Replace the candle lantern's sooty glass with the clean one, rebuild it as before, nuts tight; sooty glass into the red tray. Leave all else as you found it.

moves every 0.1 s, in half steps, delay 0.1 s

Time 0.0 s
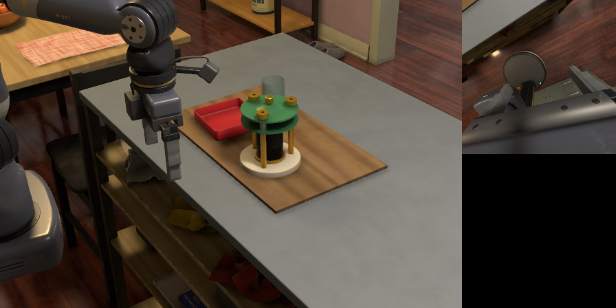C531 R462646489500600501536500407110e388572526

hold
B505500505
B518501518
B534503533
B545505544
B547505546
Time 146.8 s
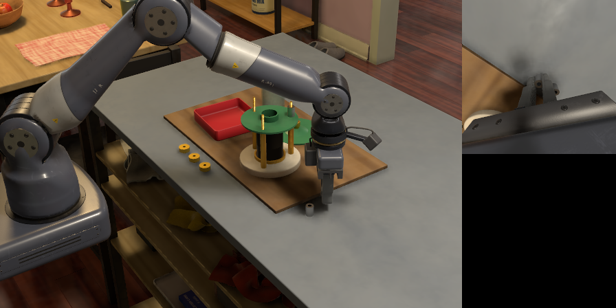C531 R535706540500600500494500400014e462604545

R498510500
hold
hold
R498500500500500500514
hold
hold
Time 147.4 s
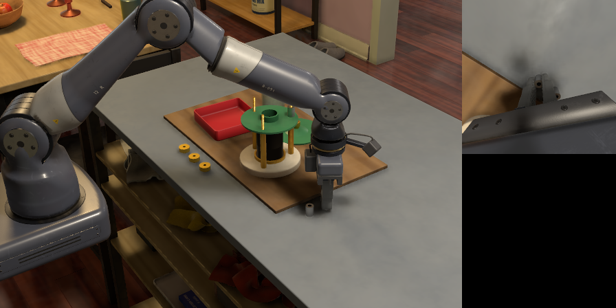C531 R536708540500600500494500400015e463605545

hold
R498486500
R498466500
R497444505500498500500
R494426513500494500500
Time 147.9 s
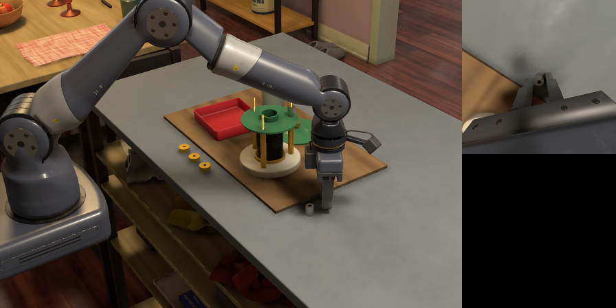C531 R536706540500600500494500400028e462604545

R489420532500490500500
R481424551500486500500
R476430566500484500500
R475434575500484500500
R475440577500484500500
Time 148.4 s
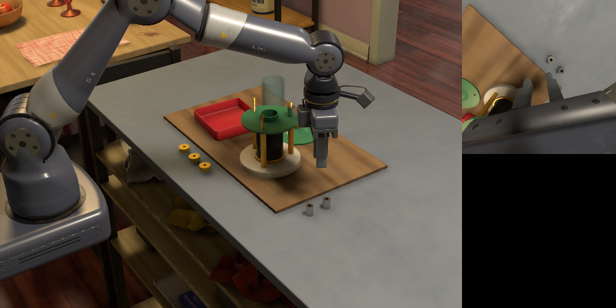C531 R533688549500600500503500400028e454595550

R474444579500484500500
R472448581500484500500
R472452583500486502500
R474460581502486502500
R475472573502486500500
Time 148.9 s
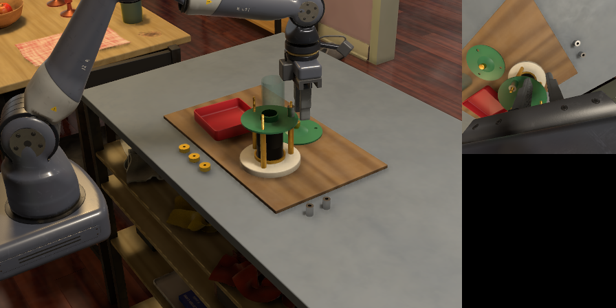C531 R525671573500600500519500402028e445588559

R482488553500490500500
R490508526
R497516507
hold
hold
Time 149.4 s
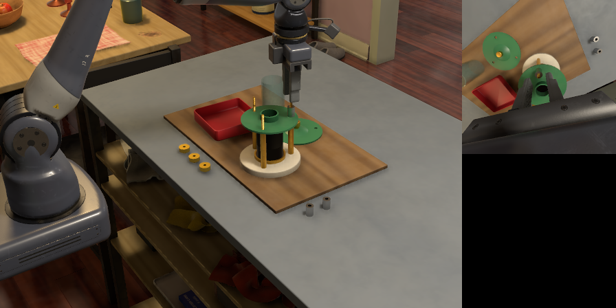C531 R522669584500600500526500403028e443587563

hold
R500520498
R500538498502498500500
R498540498
R498530500
